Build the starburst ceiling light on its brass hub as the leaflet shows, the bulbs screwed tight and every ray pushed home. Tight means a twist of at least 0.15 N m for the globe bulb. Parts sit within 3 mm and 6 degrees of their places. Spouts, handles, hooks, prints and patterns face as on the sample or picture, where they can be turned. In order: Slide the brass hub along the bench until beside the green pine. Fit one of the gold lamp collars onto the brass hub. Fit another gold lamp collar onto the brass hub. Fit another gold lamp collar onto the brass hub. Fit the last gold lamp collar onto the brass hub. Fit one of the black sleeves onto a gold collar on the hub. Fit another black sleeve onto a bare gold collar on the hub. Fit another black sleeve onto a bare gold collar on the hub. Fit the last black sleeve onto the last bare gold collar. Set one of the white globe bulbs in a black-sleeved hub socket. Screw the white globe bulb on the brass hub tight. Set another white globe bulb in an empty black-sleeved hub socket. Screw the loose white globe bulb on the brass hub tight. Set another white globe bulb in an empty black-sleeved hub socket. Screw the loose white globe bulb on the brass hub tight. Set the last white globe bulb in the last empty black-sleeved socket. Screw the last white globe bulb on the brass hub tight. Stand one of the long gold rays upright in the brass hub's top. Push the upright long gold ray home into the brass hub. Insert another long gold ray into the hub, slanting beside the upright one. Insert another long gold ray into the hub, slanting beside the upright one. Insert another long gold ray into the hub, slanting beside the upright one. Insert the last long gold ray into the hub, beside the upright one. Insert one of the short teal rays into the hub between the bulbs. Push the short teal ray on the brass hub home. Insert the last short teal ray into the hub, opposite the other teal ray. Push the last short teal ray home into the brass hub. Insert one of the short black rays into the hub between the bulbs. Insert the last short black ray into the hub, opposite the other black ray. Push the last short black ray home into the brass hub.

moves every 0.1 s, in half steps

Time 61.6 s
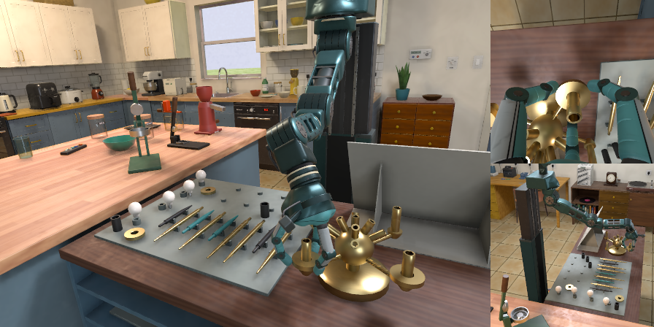C519 R528593386499600500455499589055t500466652i532518653m469518652e546533462

R500442500t500490500i507504500m493504500
R496426505500496504500t500488500i508505500m491505500
R485428522497484518500m494504500
R475442545492470535500
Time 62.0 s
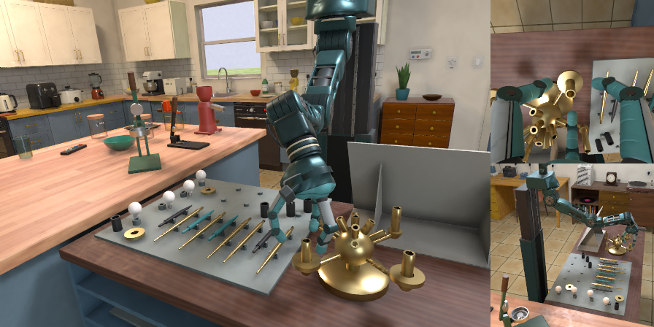C519 R526579387493600498450498587074t500455652i539522653m461522652e547535463

R467464563493462543500
R466478573495462547500
R465492583500462548500
R466502592503464549500
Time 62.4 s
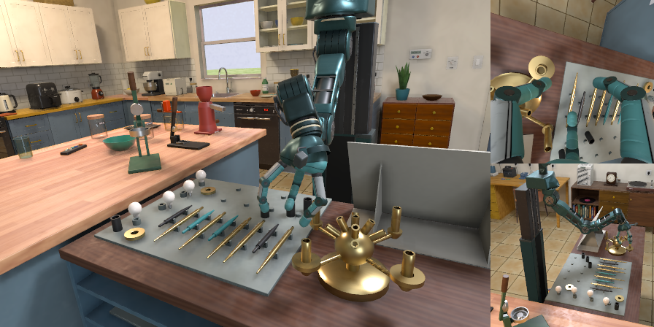C519 R518573402463592488432482571076t500454652i540523653m461523652e551550473

R466514596505464548500
R464524600509462548500
R462534601516462546500
R461540599520464546500
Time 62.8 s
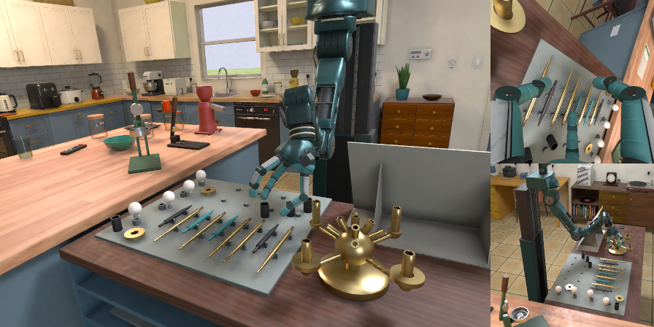C519 R510577422438576479426454550076t500454652i540523653m461523652e556565490

R461542592523462542500
R462540585526460540500
R463534575527460538500
R466526569525458534500
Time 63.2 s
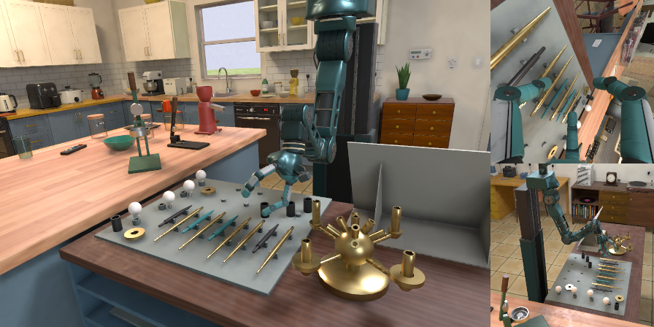C519 R502584440425559470434427519076t500454652i540523653m461523652e562574507

R470518564525456531500
R473512560525454531500
R472508556527454530500
R473508553528454528500
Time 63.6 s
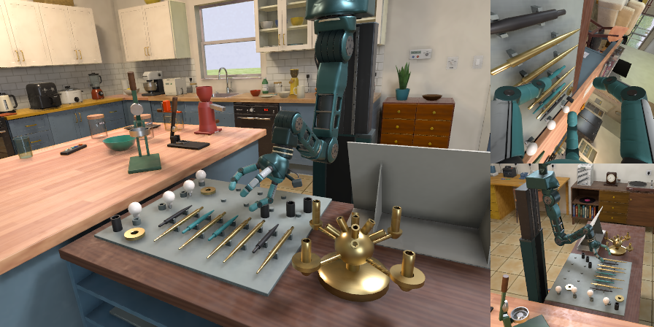C519 R495587453426549455452414485076t500454652i540523653m460523652e566577520

R473508553531454526500
R473510557534454522500
R473514560535456521500
R471518561536456518500
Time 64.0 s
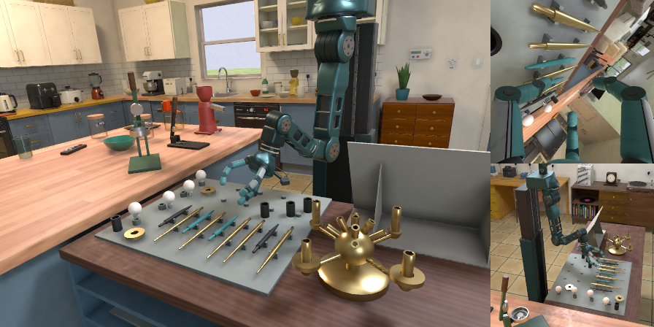C519 R490589465435550443477415452076t500454652i540523653m460523652e568578525

R470520564539456514500
R469522567541456511500
R469522567543456510500
R469524569543458507500
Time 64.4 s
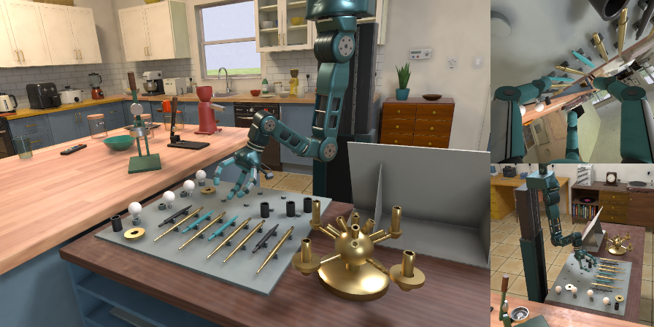C519 R484594479449561440505432427076t500454652i540523653m460523652e566578526

R466524569544458504500
R463522568545458502500
R462518569546460499500
R460516570546460496500
